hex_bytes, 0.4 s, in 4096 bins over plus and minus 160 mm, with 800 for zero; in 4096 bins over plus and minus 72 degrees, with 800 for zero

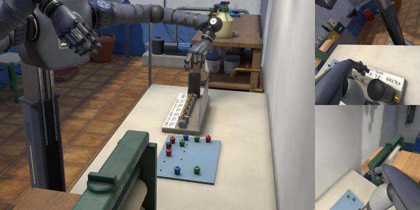R -179 247 1138, 71 67 23, 21 11 -97, 96, tips 15 -12 123, 21 106 124, 4 106 125, -13 107 122, -28 104 102. L 183 520 1825, 0 100 1, 78 0 62, 74, tips 15 -2 125, 23 -92 126, 6 -91 126, -10 -40 66, -21 -39 59. Base. Camera 696, 0 36 93, 100 -1 0

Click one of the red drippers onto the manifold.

8008008008008008000008008008008008008008008008008008008008008008008027FF7E08077F87CA38F8008008008008008008068137FA800800800800800800800800800
